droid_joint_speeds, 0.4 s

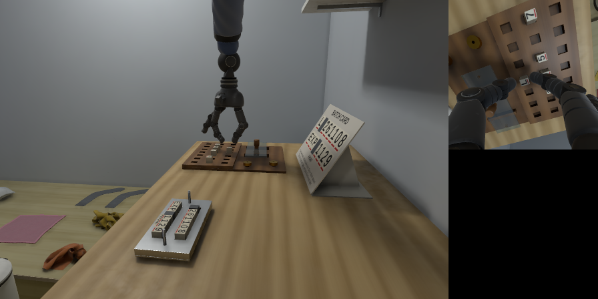R joints 93 67 -120 85 -63 4 39, 701 -671 881, -1 1 -100, 35 94 1, 71, tips 0 -24 177, 15 20 178, -15 118 160. Torso joints 837. Base. Camera -298 -849 1122, 94 19 -27, 19 -98 -1

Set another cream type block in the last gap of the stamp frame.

[-0.05, -0.07, 0.00, -0.10, 0.05, 0.03, -0.01, 0.53, 0.000, 0.000, 0.000, 0.000, 0.000, 0.000, 0.000, 0.000, 0.000, -0.001, 0.000, 0.000, 0.000]
